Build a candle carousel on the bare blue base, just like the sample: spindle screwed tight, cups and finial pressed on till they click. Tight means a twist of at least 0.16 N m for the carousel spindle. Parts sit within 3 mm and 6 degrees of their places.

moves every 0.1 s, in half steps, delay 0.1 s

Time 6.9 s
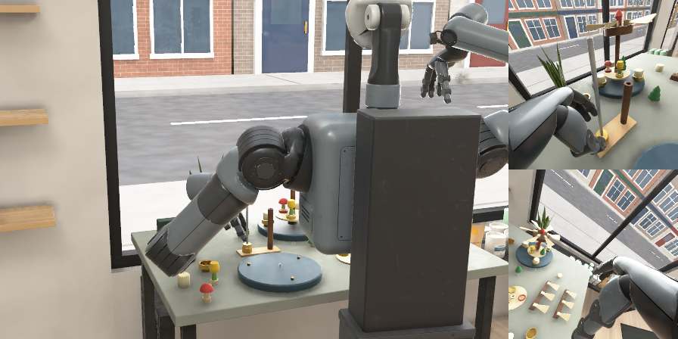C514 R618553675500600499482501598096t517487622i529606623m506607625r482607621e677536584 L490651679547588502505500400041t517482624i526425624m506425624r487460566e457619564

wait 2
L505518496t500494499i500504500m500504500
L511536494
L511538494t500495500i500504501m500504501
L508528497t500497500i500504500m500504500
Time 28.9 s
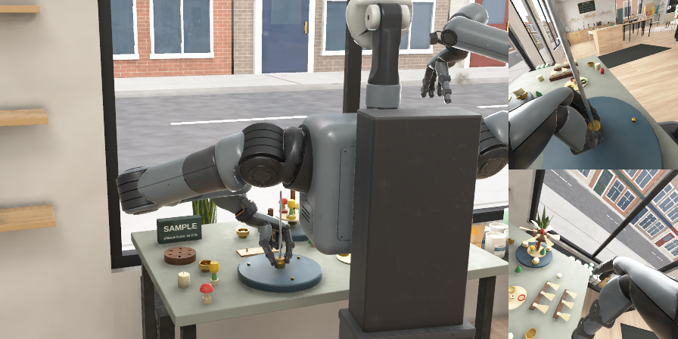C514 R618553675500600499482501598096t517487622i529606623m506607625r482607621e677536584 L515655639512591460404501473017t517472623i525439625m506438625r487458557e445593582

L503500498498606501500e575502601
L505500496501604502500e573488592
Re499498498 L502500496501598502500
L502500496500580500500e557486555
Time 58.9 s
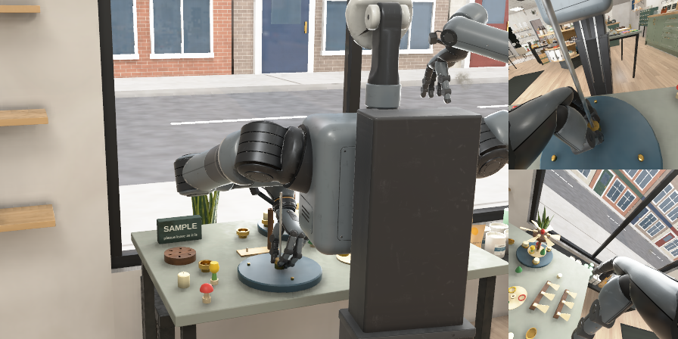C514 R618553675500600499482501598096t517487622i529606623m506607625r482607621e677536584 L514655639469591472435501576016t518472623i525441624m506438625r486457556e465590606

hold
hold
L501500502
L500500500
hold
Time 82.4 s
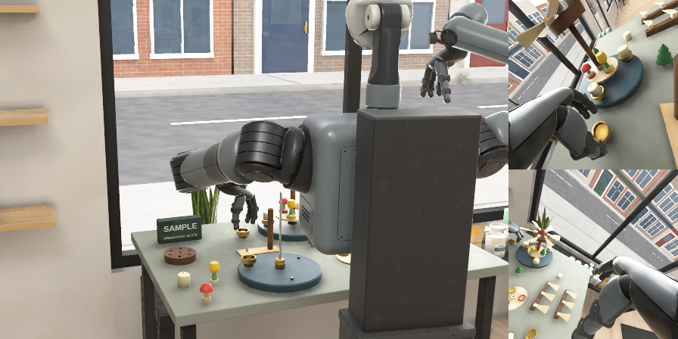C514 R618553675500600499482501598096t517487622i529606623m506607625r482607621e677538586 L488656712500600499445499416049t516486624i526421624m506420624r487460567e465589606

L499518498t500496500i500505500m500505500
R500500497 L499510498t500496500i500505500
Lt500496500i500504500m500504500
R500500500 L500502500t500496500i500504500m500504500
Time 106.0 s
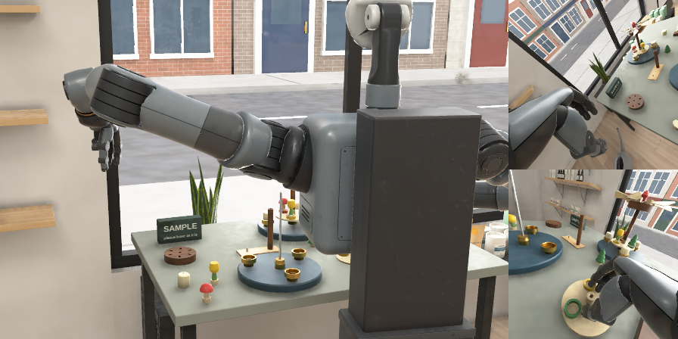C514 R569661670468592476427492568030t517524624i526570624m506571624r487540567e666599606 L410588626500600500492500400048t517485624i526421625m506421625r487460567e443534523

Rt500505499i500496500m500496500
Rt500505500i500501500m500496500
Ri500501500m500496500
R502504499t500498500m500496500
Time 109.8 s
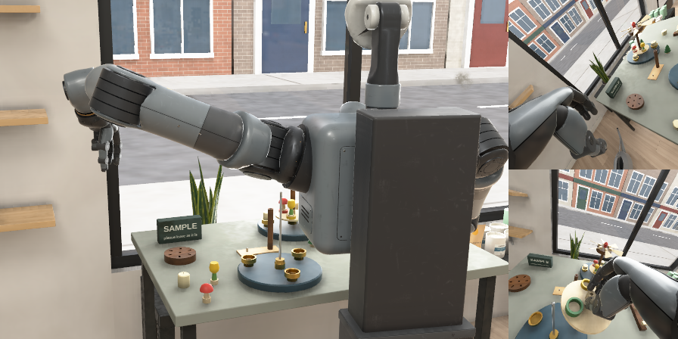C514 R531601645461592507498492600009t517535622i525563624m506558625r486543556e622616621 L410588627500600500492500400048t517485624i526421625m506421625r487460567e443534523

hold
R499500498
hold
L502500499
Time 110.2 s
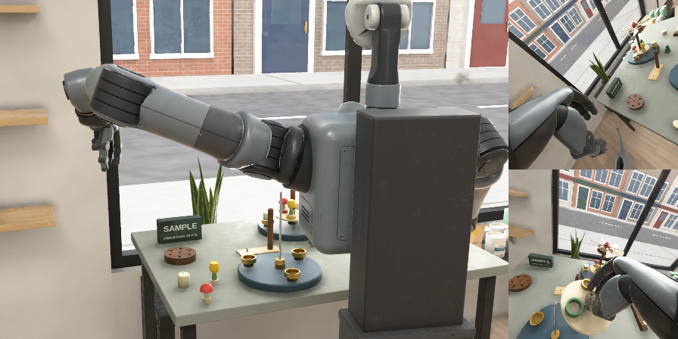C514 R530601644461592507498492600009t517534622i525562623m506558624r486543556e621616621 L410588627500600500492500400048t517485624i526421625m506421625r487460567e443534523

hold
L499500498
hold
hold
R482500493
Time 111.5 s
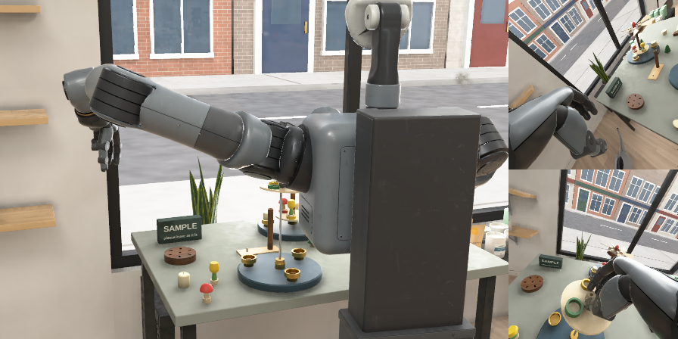C514 R515603638463593510498488599009t517534622i525562623m506558624r486543556e607613624 L410588626500600500492500400048t517485624i526421625m506421625r487460567e443534523

R503504500e508498504
R501506502
R500510500
R500512500
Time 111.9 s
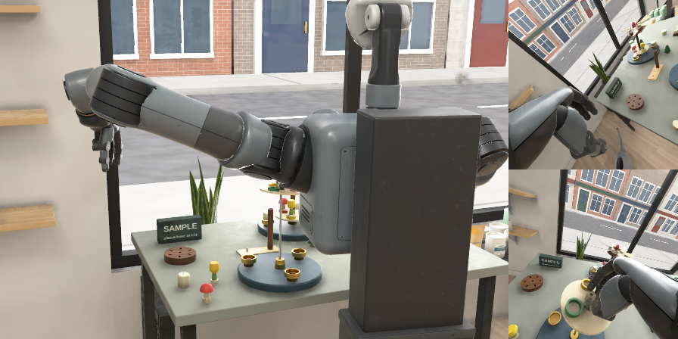C514 R516604638463592510498488599009t517534623i525562623m506558624r486543556e608613624 L410588627500600500492500400048t517485624i526421625m506421625r487460567e443534523

R500512500 L499498498
hold
hold
hold
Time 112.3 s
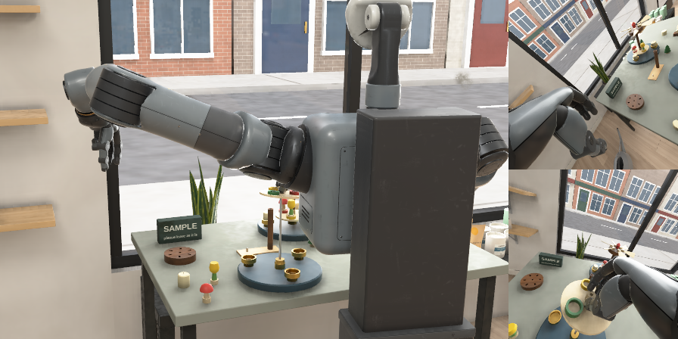C514 R516606638463592510498489599009t517534623i525562623m506558624r486543556e609614623 L410588627500600500492500400048t517485624i526421625m506421625r487460567e443534523

R498512497500502500500
R496530495500504500500
R498554497500506500500
R499572498500506500500
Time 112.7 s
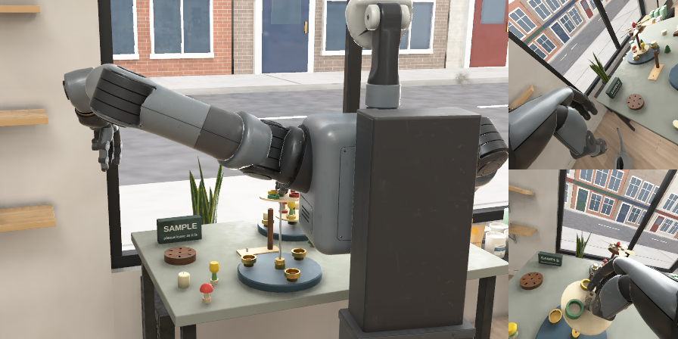C514 R515610638463592511500488599010t517534622i525562623m506558624r486543556e610616622 L410588627500600500492500400048t517485624i526421625m506421625r487460567e443534523

R499582498500506500500e529516482
R500582500500506500500
R498582501500506500500
R498584501500506500500 L499502498
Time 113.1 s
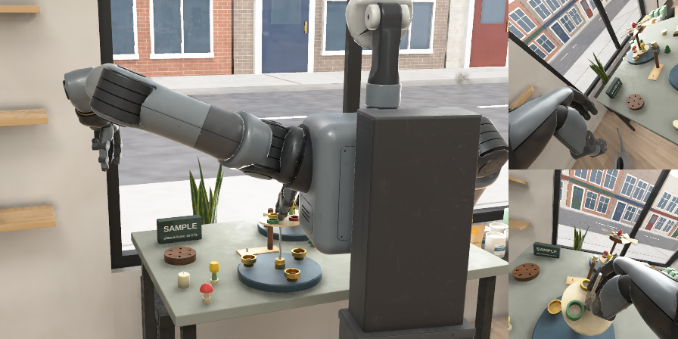C514 R515628638464593512504488599010t517534623i525562623m506558624r486543556e616620617 L410588627500600500492500400048t517485624i526421625m506421625r487460567e443534523

R499582498501506502500e517514482
R500578500501506502500e513510485
R500558500498504501500e507508487
R498536501t501507498
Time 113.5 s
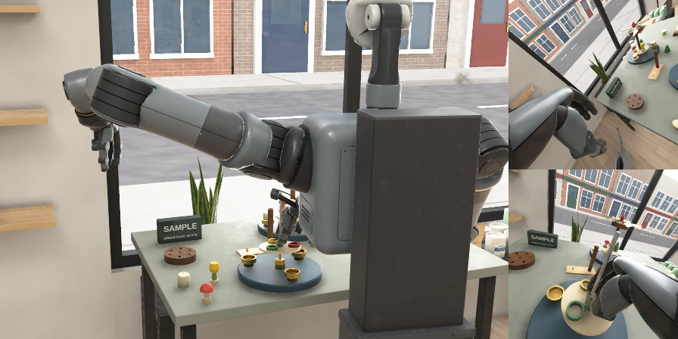C514 R515645638464592514509488599010t516534623i525562623m506558624r486543556e619622614 L410588626500600500492500400048t517485624i526421625m506421625r487460567e443534523

R498520501 L500500500
R500514500t501509497i500497499m500492496
Rt502511497m500491496
Rt502513496i500496499
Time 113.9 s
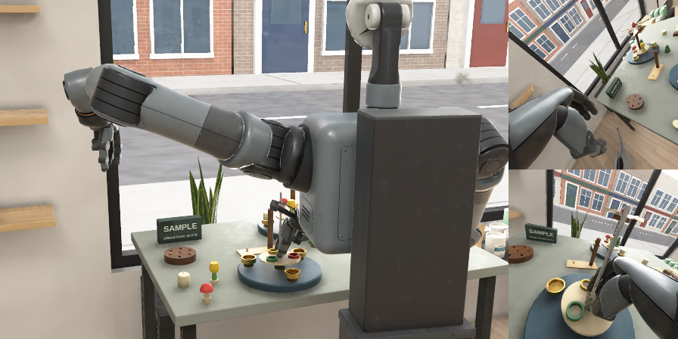C514 R515649638464592514509488599010t516533623i525561623m506558624r486543556e619623613 L410588626500600500492500400048t517485624i526421625m506421625r487460567e443534523

hold
Rm500490496
Rt501509497i500497499m500493497
Rt500503499i500499500m500497499
R497502500t500499500i500501500m500501500
Rt500499500m500502500
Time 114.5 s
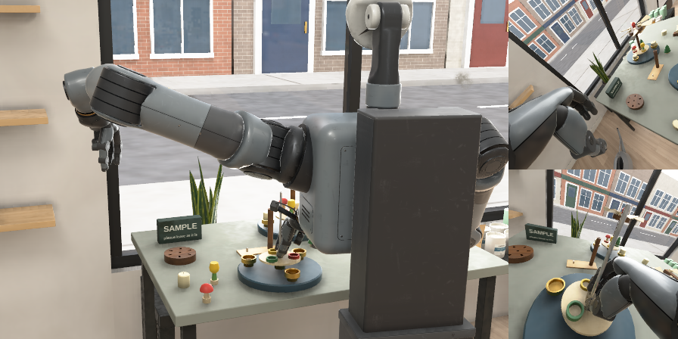C514 R515649638464592514509488599010t516533623i525561623m506558624r486543556e619623613 L410588626500600500492500400048t517485624i526421625m506421625r487460567e443534523

R500500500t500498500i500502500m500503500 L501500502
Rt500498500i500503500m500503500
Rt500497500i500503500m500503500
hold
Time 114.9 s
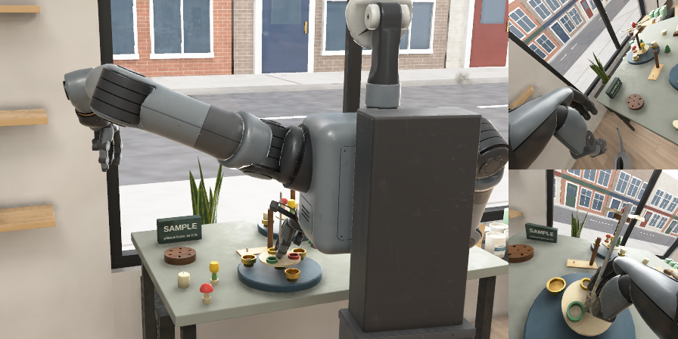C514 R515649638464592514509489599015t516531623i525564623m506561624r486543556e619623613 L410588627500600500492500400048t517485624i526421625m506421625r487460567e443534523

Ri500499500
Ri500497500
R501498502t500498500i500499500m500503500r500500501
R506486498t500491501i501508501m500511500r500499505
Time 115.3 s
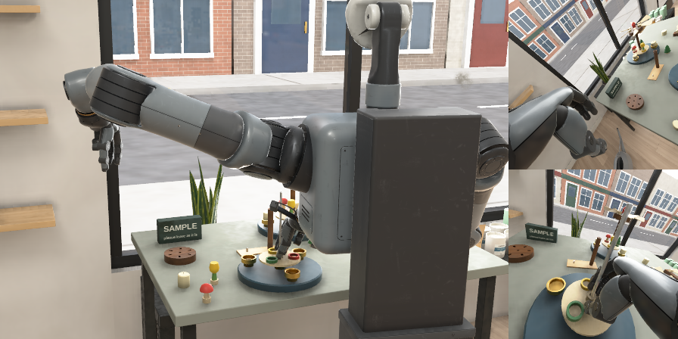C514 R515649638464592514509489599018t516529623i525563623m506563624r486543556e619623613 L410588627500600500492500400048t517485624i526421625m506421625r487460567e443534523

R513472497t500487501i501514501m500515500r500497506
R520456497i501512501r500498507
R528444501500500497500r500499505e513488513
R539448518499500496500i500503500r500500504e523482517
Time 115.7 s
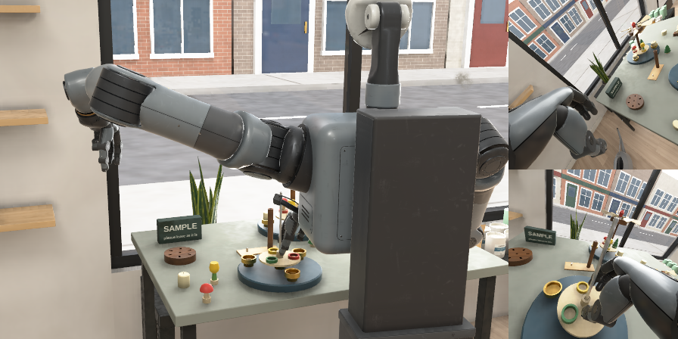C514 R518642637464592514509489599043t516517624i526576624m506577624r487540564e621622614 L410588627500600500492500400048t517485624i526421625m506421625r487460567e443534523

R549456541499498496500t501499500e539480515
R559468563498498494500e554474514
R568478582497498492500e561468514
R569488590495498491500e561464511
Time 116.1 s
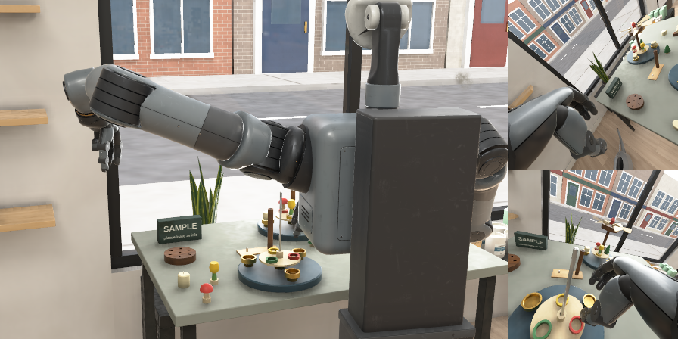C514 R530633648468594512507490599046t517516624i526578624m506578624r487540566e632616617 L410588627500600500492500400048t517485624i526421625m506421625r487460567e443534523

R567494594496496488500e554462511
R564496597496496488500e546462510 L499500498
R563500598496496488500e539462511
R563502598496496488500e533462513
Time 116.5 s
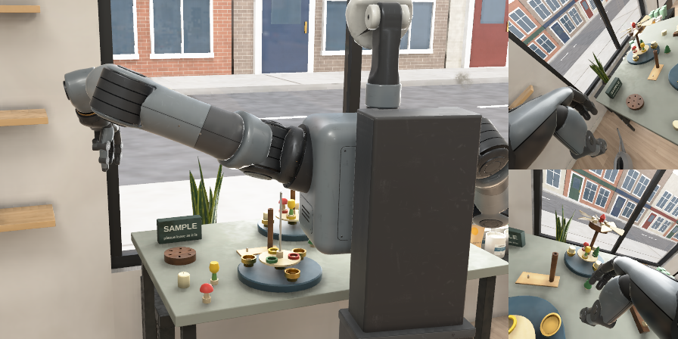C514 R544632669475597508504493600046t517516624i526578624m506578624r487540567e643608620 L410588626500600500492500400048t517485624i526421625m506421625r487460567e443534523

R563504598497496487500e525464513 L500500500
R560506598497496487500e517466515
R560510598496496488500e509468515
R560512598497498490500e503472518
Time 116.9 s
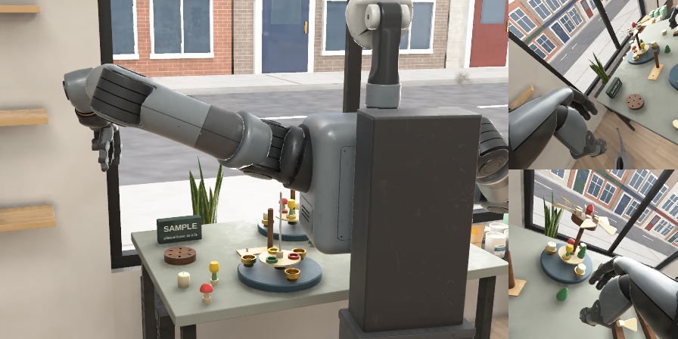C514 R558634690485599504500496600046t517516624i526578624m506578624r487540567e646600623 L410588626500600500492500400048t517485624i526421625m506421625r487460567e443534523

R560514598499498488500
R562518597499496488500
R560522595497496490500
R558530592498498491500
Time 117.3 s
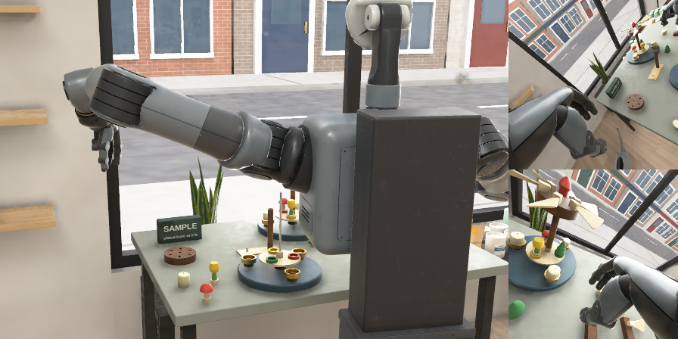C514 R572637712493600501497498600046t517516624i526578624m506578624r487540567e644595627 L410588626500600500492500400048t517485624i526421625m506421625r487460567e443534523

R553538583498498491500
R540544562500498493500
R529546544
R514538522502500496500
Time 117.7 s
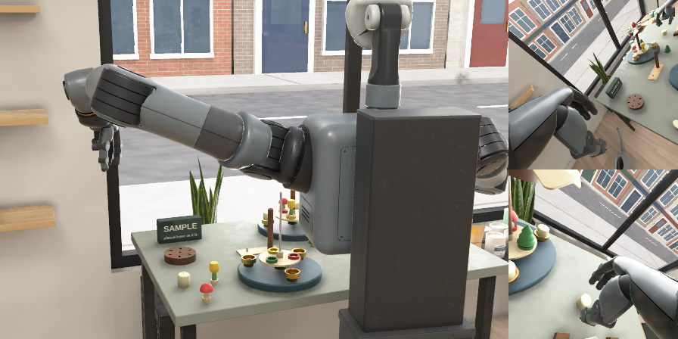C514 R582645728499600499495501600046t517516624i526578624m506578624r487540567e638595631 L410588627500600500492500400048t517485624i526421625m506421625r487460567e443534523

R505526506
R500516500
R500510500500500500500
hold
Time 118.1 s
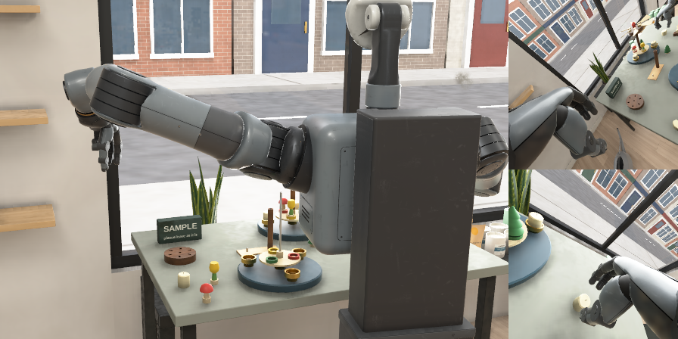C514 R584650730500600500495500600046t517516624i526578624m506578624r487540567e637596631 L410588626500600500492500400048t517485624i526421625m506421625r487460567e443534523

hold
hold
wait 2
R503518500t500505500i500496500m500496500
R504536502
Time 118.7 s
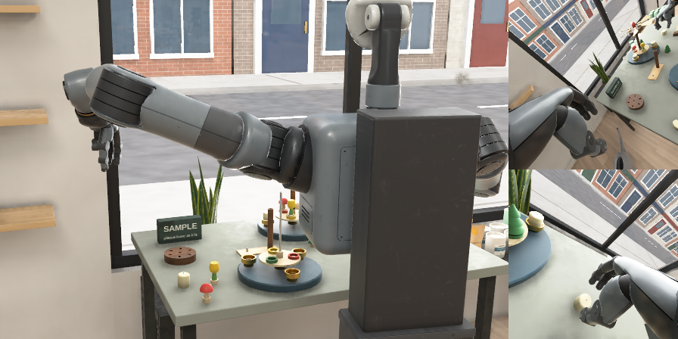C514 R584651730500600500495500600046t517516624i526578624m506578624r487540567e636596631 L410588626500600500492500400048t517485624i526421625m506421625r487460567e443534523

R501538502t500505500i500495500m500496500
R500528503t500504500i500496500m500496500
R501518502t500504500i500496500m500496500
R502512499t500504500i500496500m500496500
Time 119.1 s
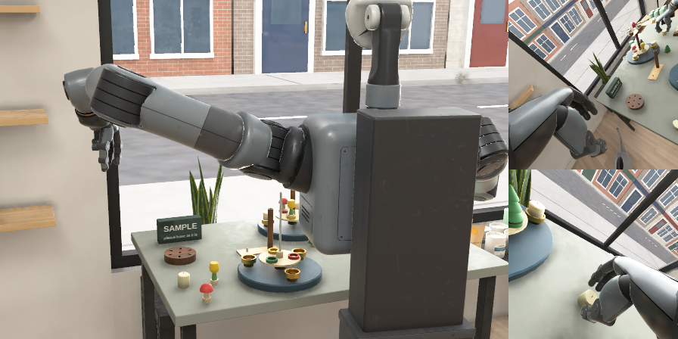C514 R584658731500600500495500600034t517522624i526572624m506573624r487540567e634599630 L410588627500600500492500400048t517485624i526421625m506421625r487460567e443534523

Rt500504500i500496500m500496500
Rt500504500i500496500m500496500
Rt500504500i500496500m500496500
R500500500t500502500i500496500m500496500
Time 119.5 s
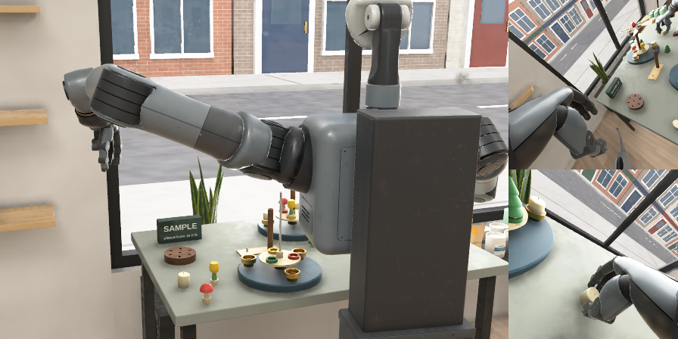C514 R584659730500600500495500600025t517526624i525568625m506567624r487540567e634599630 L410588626500600500492500400048t517485624i526421625m506421625r487460567e443534523

Rt500499500i500501500m500499500
Rt500505499i500499500
Rt501510497i500497499m500498499r500500497
Rt501512497i500495499m500497499
Rt501510498m500496499r500500497
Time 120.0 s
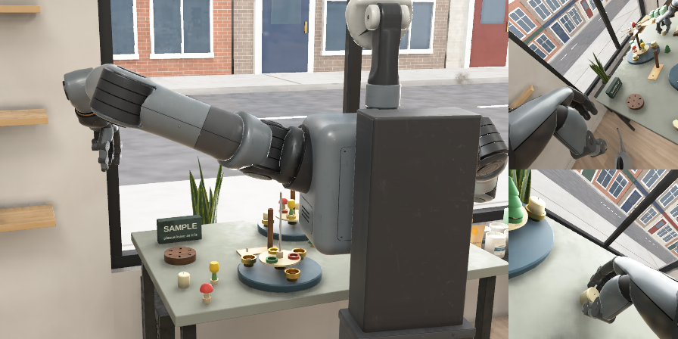C514 R584659730500600500495500600023t517527623i525567625m506567624r487540565e634599630 L410588626500600500492500400048t517485624i526421625m506421625r487460567e443534523

Ri499494498m500495498r500500497
R500498500r500500497e502492503
R500486500m500495498r500500497
R499468498t501511497r500500497
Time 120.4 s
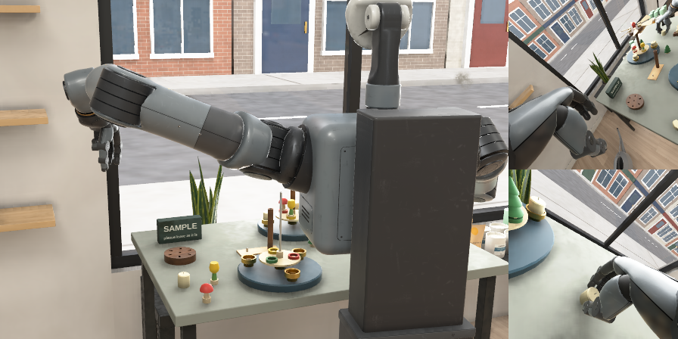C514 R584659730500600500495500600023t517527624i525567624m506566624r487540561e635598631 L410588627500600500492500400048t517485624i526421625m506421625r487460567e443534523

R491450489500498500500
R481440475500494500500r500501498
R463440452500490500500r500501498
R450448432500488500500
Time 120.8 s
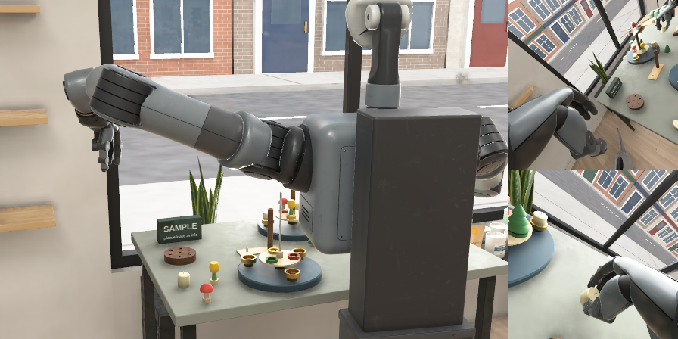C514 R581648727500600500492500600023t517528623i525567624m506566624r487541558e640595630 L410588627500600500492500400048t517485624i526421625m506421625r487460567e443534523

R439456418500486500500
R435466412499484498500i499494499r500501499e518498491
R432472408499484498500e514496495
R431478407497482500500
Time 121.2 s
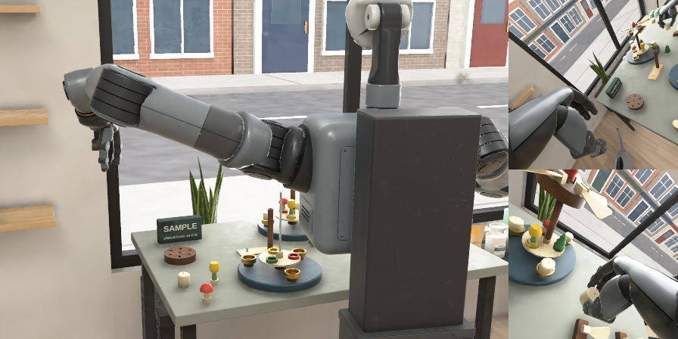C514 R568639709500600501482499598023t517528623i525567624m506566624r487542557e644595628 L410588626500600500492500400048t517485624i526421625m506421625r487460567e443534523

R431480407498480501500
R431484407498480501500 L501500502
R431486407499480498500
R428488406499480498500
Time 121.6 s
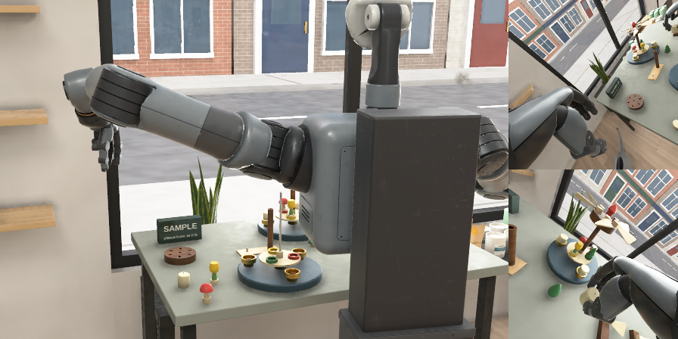C514 R553635688500600500468500595023t517528623i525567625m506566624r487542556e643597627 L410588627500600500492500400048t517485624i526421625m506421625r487460567e443534523

R428492406498482501500
R428496406498484501500e468514507 L499500498
R431506410499484498500e462514509
R435514416500486500500e459518506
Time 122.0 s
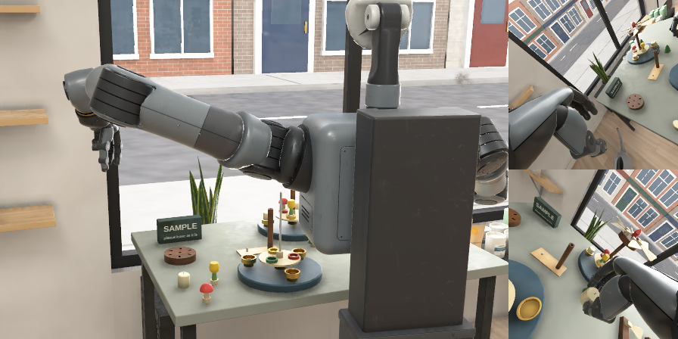C514 R537633668500600500456500590023t517528623i525567625m506566624r487542556e636601628 L410588627500600500492500400048t517485624i526421625m506421625r487460567e443534523

R449528433498490501500
R466534456498494501500 L500498500
R483532475500496500500
R494524489
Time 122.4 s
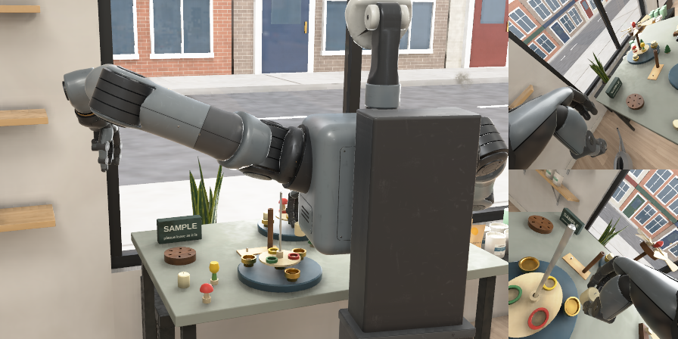C514 R528639655500600500450500586023t517528623i525567625m506566624r487542556e631605628 L410588626500600500492500400048t517485624i526421625m506421625r487460567e443534523

R500514497 L503500500
R500506500 L500500500
hold
R500502500
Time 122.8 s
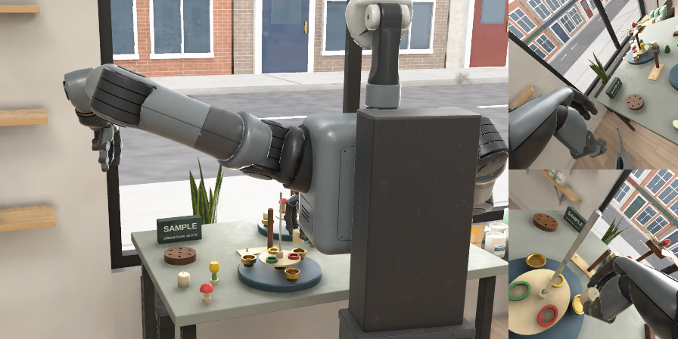C514 R527642654500600500449500586023t517528623i525567625m506566624r487542556e631606627 L410588627500600500492500400048t517485624i526421625m506421625r487460567e443534523

hold
hold
hold
R503512498500500503500
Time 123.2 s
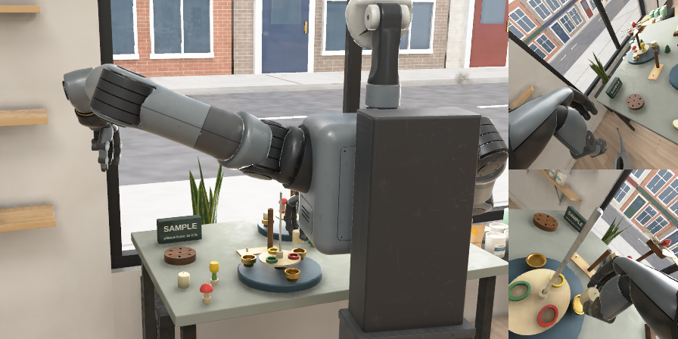C514 R527642654500600500449500586023t517528623i525567625m506566624r487542556e631606627 L410588627500600500492500400048t517485624i526421625m506421625r487460567e443534523

R506526498
R506526498500500503500
R502518499
R500518500
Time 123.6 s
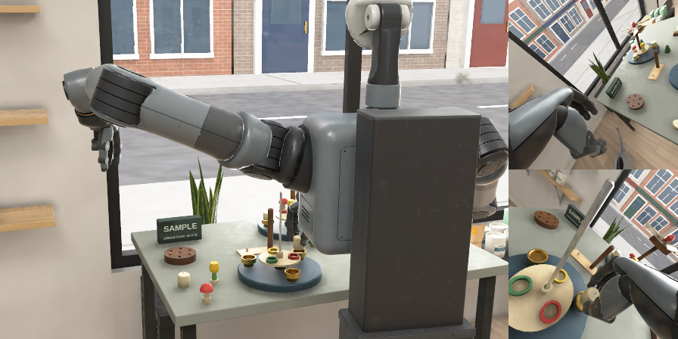C514 R528647654498600500449499586023t517528623i525567625m506566624r487542556e632608625 L410588627500600500492500400048t517485624i526421625m506421625r487460567e443534523

R500520500
R500516500
R500512500
hold
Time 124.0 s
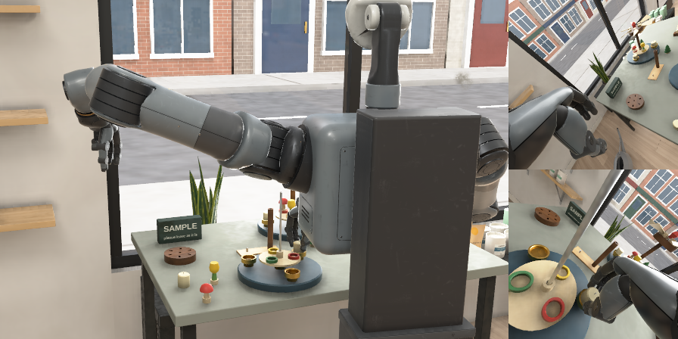C514 R528651654498600500449499586023t517528623i525567625m506566624r487542556e632609624 L410588627500600500492500400048t517485624i526421625m506421625r487460567e443534523

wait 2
Rt501508498i500495499m500496499r500501500
Rt500503500i500498500m500499500r500501500
R500500500t500499500i500501500m500501500r500499500
Rt500499500i500501500m500501500r500499500
Rt500498500i500502500m500502500
Rt500498500i500503500m500503500
Rt500495500i500505500m500505500r500500502
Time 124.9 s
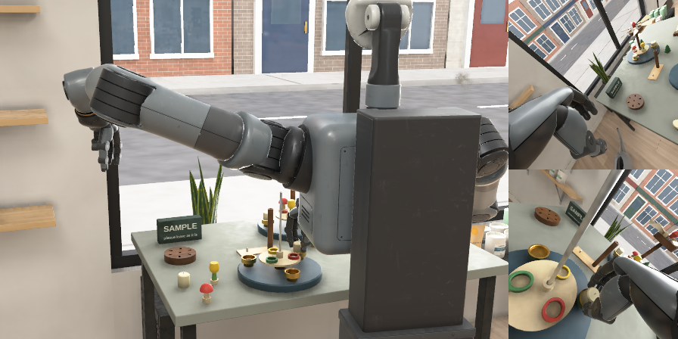C514 R528651654498600500449499586027t517525624i526569625m506568624r487542556e632609624 L410588627500600500492500400048t517485624i526421625m506421625r487460567e443534523

Rt500495500r500499505
Rm500503500r500499507
Rt500499500i500499500m500500501r500499506
R502490499t500495500i500504500m500505500r500499505
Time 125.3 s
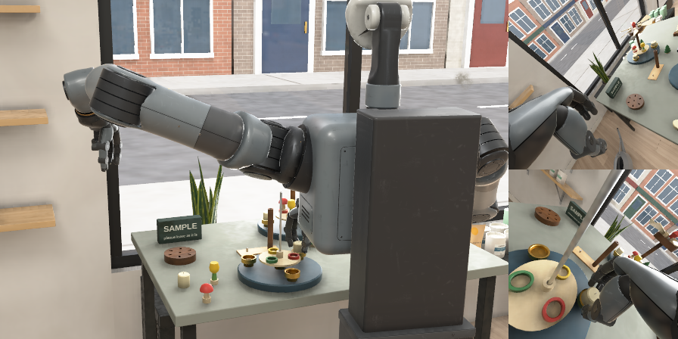C514 R528651654498600500449499586036t517521624i526573625m506573624r487541562e632609624 L410588627500600500492500400048t517485624i526421625m506421625r487460567e443534523

R502476499t500495500i500505500m500505500
R498460501r500500502
R494444502500498500500e493476520
R478442507499494498500
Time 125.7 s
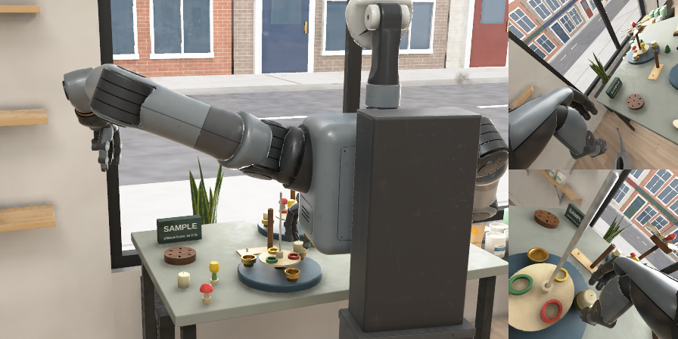C514 R528644654498600500449499586045t517516624i526578625m506578624r487540566e632606626 L410588627500600500492500400048t517485624i526421625m506421625r487460567e443534523

R455452514499490498500
R428464518500484500500
R403474519500478500500
R389484507500474500500
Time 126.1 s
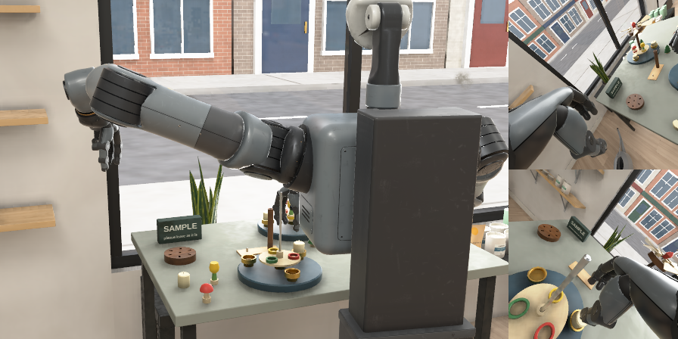C514 R516635657499600499441500581046t517516624i526578625m506578624r487540566e619602632 L410588627500600500492500400048t517485624i526421625m506421625r487460567e443534523

R384490491500470500500
R387496471501466502500e412478507
R393500453501464502500e417478501
R402506439501466502500e424486493 L503500500
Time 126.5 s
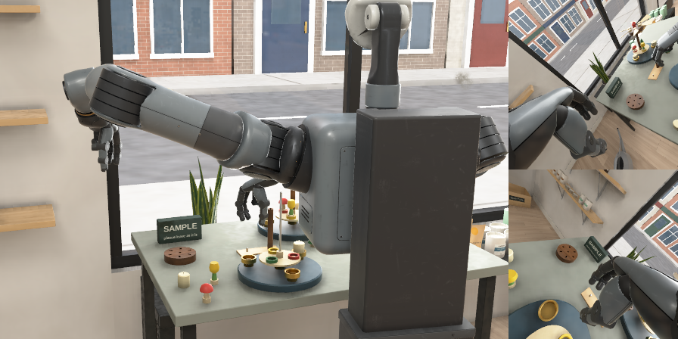C514 R492633654500600499424500565046t517516624i526578625m506578624r487540566e599596634 L410588627500600500492500400048t517485624i526421625m506421625r487460567e443534523

R408512427501466502500e428492485
R413518420501466502500e431494480
R418522417501468502500
R422530418501472502500
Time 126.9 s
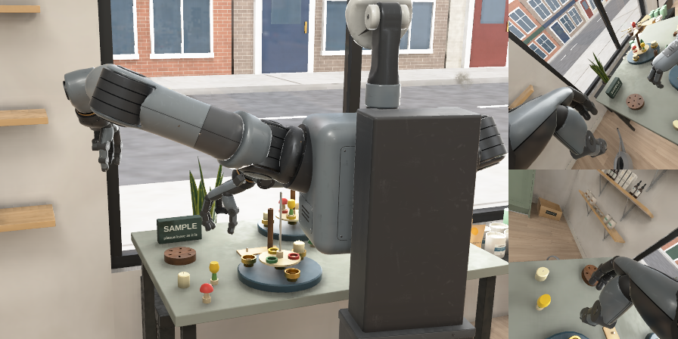C514 R472636638500600500410501544046t517516624i526578625m506578624r487540566e583595630 L410588627500600500492500400048t517485624i526421625m506421625r487460567e443534523

R423538420500474500500e433472476 L500498497
R436544433500480500500e439456483
R453546453501488502500e453462485
R474540472500494503500e471478489 L501500502
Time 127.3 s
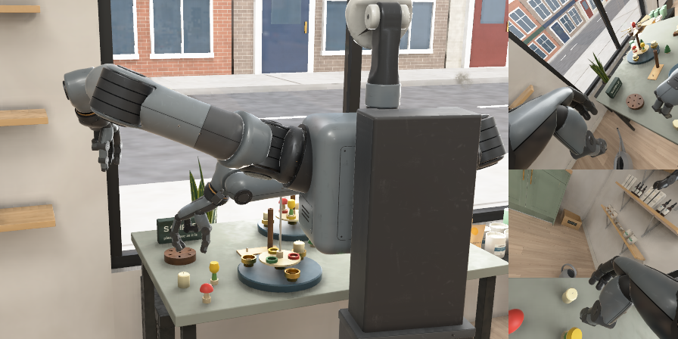C514 R458644623501600500404501528046t517516624i526578625m506578624r487540566e570588625 L410588626500600500492500400048t517485624i526421625m506421625r487460567e443534523

R489528489e485488494
R498518497e494490499
R499510498e496490501
Re497490502
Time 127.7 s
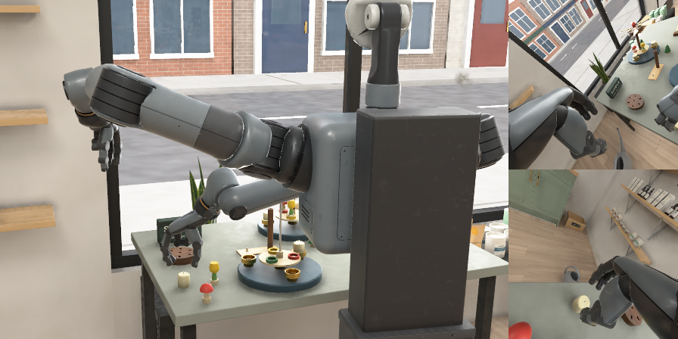C514 R455650621500600500404500527046t517516624i526578625m506578624r487540566e567585624 L410588627500600500492500400048t517485624i526421625m506421625r487460567e443534523

R499502498e497488502 L500500500
Re497490502
hold
hold
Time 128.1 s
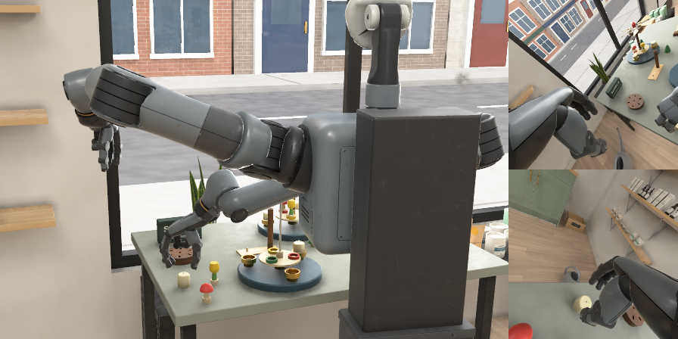C514 R455650621500600500404500527046t517516624i526578625m506578624r487540566e567583625 L410588627500600500492500400048t517485624i526421625m506421625r487460567e443535523

R502502499t500502500i500499500
R503518500t500506500i500495500m500495500e497496500
R504534505e493492498
R502536506t500505500i499495500m500495500e495502494
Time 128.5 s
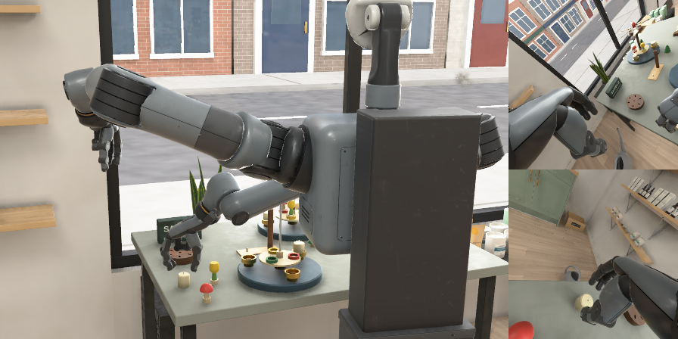C514 R455654621500600500404500527038t517520624i526574625m506574624r487540566e566582625 L410588627500600500492500400048t517485624i526421625m506421625r487460567e443535523

R501528502t500504500i499495500m500495500e497510492
R502520499t500504500i499494500m500495500
R501512502t500504500i499494500m500495500
Rt500504500i499494500m500495500
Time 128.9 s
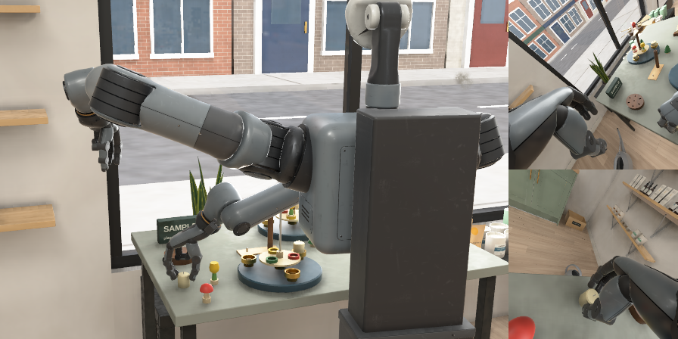C514 R455659621500600500404500527027t517525624i525568625m506569624r487540566e565584623 L410588627500600500492500400048t517485624i526421625m506421625r487460567e443534523

Rt500504500i499494500m500495500
Rt500499500i500499500m500498500
Rt501505499i500497499m500499499
Rt501510497i500496498m500498498r500500497
Rt501514497i500494498m500496498
